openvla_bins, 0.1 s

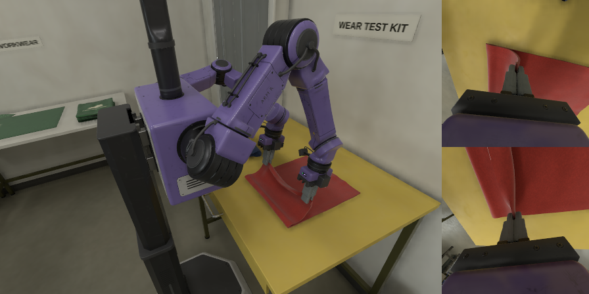R 294 174 782, -9 88 46, 91 -12 40, 4. L 196 61 975, -8 88 47, 91 -13 40, 6. Base. Camera 1502, -8 -84 -53

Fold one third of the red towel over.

133 129 131 125 125 133 6 132 129 131 125 126 134 20 128 128 128
